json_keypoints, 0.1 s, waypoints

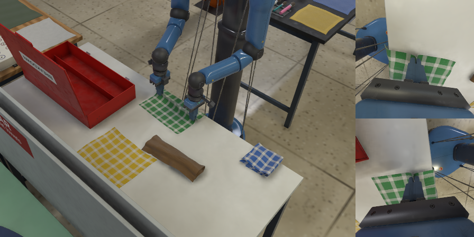R 352 -89 28, 2 0 -100, -100 6 -2, 2. L 368 145 27, 2 -1 -100, 100 -7 2, 2. Base. Camera 1357 899 1305, -53 -45 -72, -67 74 3
{"right": {"points": [349.8, -88.4, 147.8, 362.8, -89.3, 27.9, 340.4, -88.0, 27.6]}, "left": {"points": [365.4, 145.4, 146.7, 378.8, 143.9, 27.0, 356.4, 145.4, 26.6]}, "base": [0.0, 0.0, 0.000]}

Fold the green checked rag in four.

{"right": {"points": [349.5, -88.8, 194.0, 368.2, -90.8, 75.1, 348.4, -88.7, 73.6]}, "left": {"points": [374.3, 143.7, 193.8, 393.0, 141.3, 74.9, 373.2, 143.5, 73.4]}, "base": [-0.1, -0.6, -0.001]}
